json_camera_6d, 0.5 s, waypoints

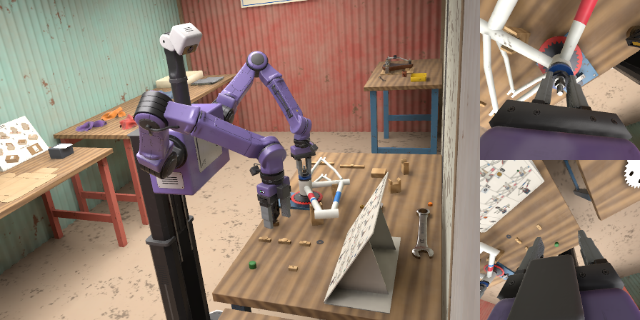R 111 173 1345, 13 93 35, -70 34 -63, 69. L 280 51 1973, 13 93 35, -95 21 -21, 29. Base. Camera 933, -13 -93 -35
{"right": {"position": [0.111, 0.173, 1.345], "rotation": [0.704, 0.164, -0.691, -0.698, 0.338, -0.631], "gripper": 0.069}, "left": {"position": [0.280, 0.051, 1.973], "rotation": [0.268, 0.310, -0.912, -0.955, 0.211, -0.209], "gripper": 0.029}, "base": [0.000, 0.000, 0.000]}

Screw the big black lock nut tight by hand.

{"right": {"position": [0.110, 0.173, 1.345], "rotation": [0.704, 0.165, -0.691, -0.698, 0.339, -0.631], "gripper": 0.069}, "left": {"position": [0.280, 0.051, 1.973], "rotation": [-0.071, 0.363, -0.929, -0.989, 0.092, 0.112], "gripper": 0.019}, "base": [0.000, 0.000, 0.000]}
